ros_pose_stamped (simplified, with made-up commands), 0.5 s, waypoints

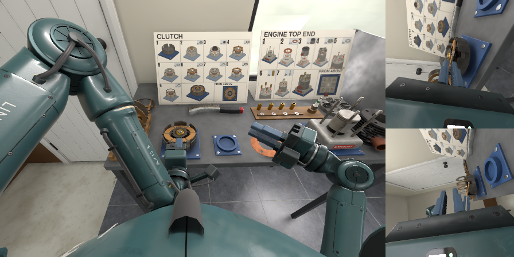R 390 -182 136, 64 77 1, 0 1 -100, 16. L 392 29 79, 96 -1 -26, -26 0 -96, 7. Base. Camera 110 -2 434, 70 -2 -72, -3 -100 0
right_pose: {position: {x: 0.3899, y: -0.1820, z: 0.1361}, orientation: {x: -0.660, y: 0.242, z: -0.239, w: 0.669}}
right_gripper: {position: 0.0157}
left_pose: {position: {x: 0.3918, y: 0.0294, z: 0.0786}, orientation: {x: -0.559, y: 0.564, z: -0.432, w: 0.426}}
left_gripper: {position: 0.0074}
base: {forward: 0.0000, left: 0.0000, turn_left: 0.000}

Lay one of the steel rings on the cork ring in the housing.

right_pose: {position: {x: 0.3896, y: -0.1818, z: 0.1360}, orientation: {x: -0.660, y: 0.242, z: -0.239, w: 0.669}}
left_pose: {position: {x: 0.3958, y: 0.0642, z: 0.1201}, orientation: {x: -0.630, y: 0.636, z: -0.314, w: 0.316}}
left_gripper: {position: 0.0087}
base: {forward: -0.0002, left: -0.0001, turn_left: 0.000}
